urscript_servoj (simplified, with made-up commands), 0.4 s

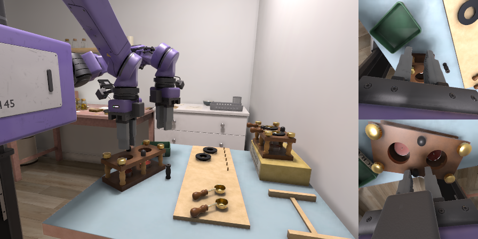R joints 134 -4 61 107 -30 -63 110, 330 82 89, 0 0 -100, -14 -99 0, 25. L joints 120 58 64 124 -46 -98 -35, 410 198 117, 0 0 -100, 80 -61 0, 25. Torso joints 672. Base. Camera 535 -414 263, -12 97 -20, 99 13 2
right: servoj([2.3414, -0.0760, 1.0615, 1.8749, -0.5322, -1.1053, 1.9256])
right: rq_move(187)
left: servoj([2.0988, 1.0137, 1.1256, 2.1713, -0.8106, -1.7181, -0.6161])
left: rq_move(187)
set_torso([0.672])
set_base([0.000, 0.000, 0.0000])

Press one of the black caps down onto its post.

right: servoj([2.3300, -0.0937, 1.0465, 1.8709, -0.5493, -1.0784, 1.9231])
left: servoj([2.0977, 1.0146, 1.1253, 2.1717, -0.8121, -1.7173, -0.6170])
